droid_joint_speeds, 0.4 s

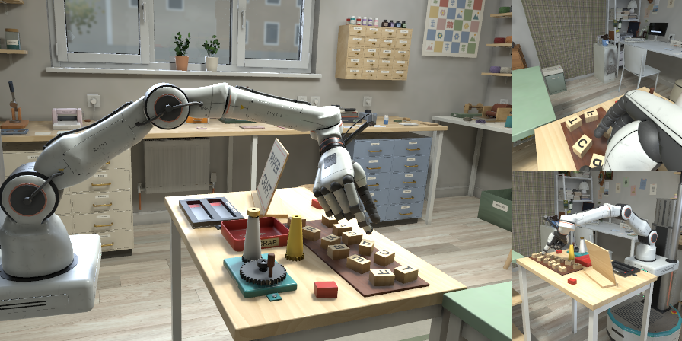R joints -1 51 51 -82 105 118, 805 -193 86, 43 -38 -82, -66 -75 0, 34, tips 22 28 177, 21 105 178, 9 62 105, -14 57 94, -30 56 85. Torso joints 346. Camera 283 -1052 435, 26 93 -24, 96 -26 3

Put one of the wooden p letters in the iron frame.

[-0.02, 0.00, 0.19, 0.06, -0.15, 0.22, 0.77, 0.001, 0.010, 0.000, 0.001, -0.008, 0.000, 0.000, 0.000, 0.000, 0.000, 0.000, 0.000, 0.000, 0.000, 0.000, 0.000]
